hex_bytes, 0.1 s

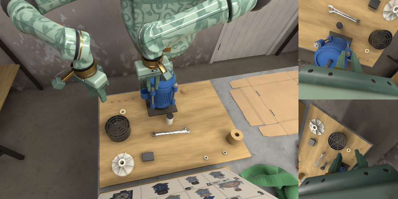R -191 448 343, 1 100 0, -83 0 55, 40. L 3 463 396, 0 100 0, -96 0 -27, 19. Base. Camera 1483, -2 81 59, 100 2 0

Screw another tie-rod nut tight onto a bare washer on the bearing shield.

800800800800800800A287F68017FD80B800535D3C800800800
